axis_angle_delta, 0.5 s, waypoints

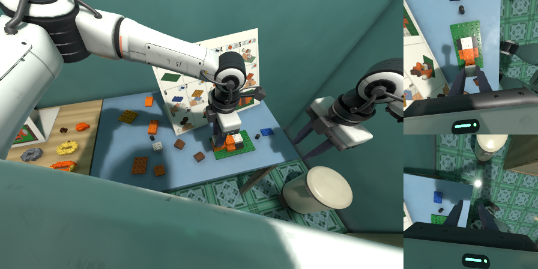R 420 -255 88, 0 0 -100, -89 -45 0, 47. L 414 14 72, 0 0 -100, -89 -46 0, 30. Head 12 57. Camera 138 15 513, 53 11 -84, 21 -98 0

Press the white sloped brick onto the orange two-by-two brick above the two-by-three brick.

right position: 0.0 0.0 0.0
left position: 0.0 0.0 -1.5; gripper: 0.0
